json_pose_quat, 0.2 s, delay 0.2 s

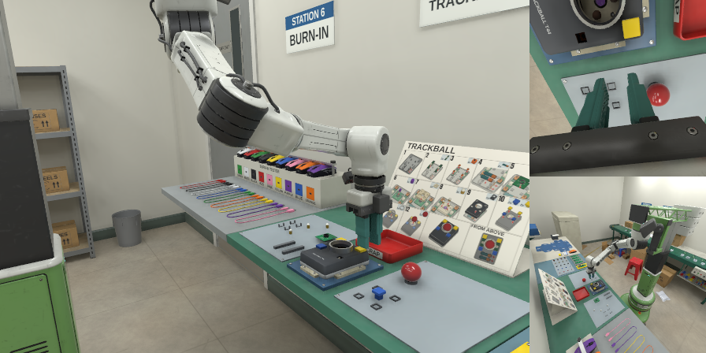R 611 -308 95, 0 -1 -100, 100 1 0, 27. Base. Camera 15 -918 440, 47 86 -22, 87 -49 -5
{"arm": {"position": [0.611, -0.308, 0.095], "rotation": [0.003, 0.702, 0.712, -0.002], "gripper": 0.027}, "base": [0.000, 0.000, 0.000]}

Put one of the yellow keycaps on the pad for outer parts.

{"arm": {"position": [0.637, -0.260, 0.074], "rotation": [0.002, 0.702, 0.712, -0.001]}}
